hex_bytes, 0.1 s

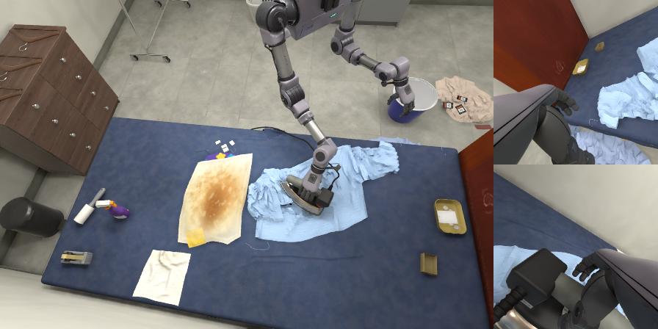R 218 1275 444, 0 100 1, -45 1 -89, 69, tips 15 5 124, 24 88 125, 5 89 125, -15 89 122, -37 88 109. L 673 1187 846, 0 100 0, -57 0 82, 75, tips 15 -2 124, 25 -92 125, 5 -92 125, -15 -91 122, -37 -91 108. Base. Camera 1418, -7 90 42, 100 8 0

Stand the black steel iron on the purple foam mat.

80480B85E8008008005F08008008007FE7ED8008007EA8008027EC8008037D980280080080080080080036A800800800800800800800800800800800800800800800800800800
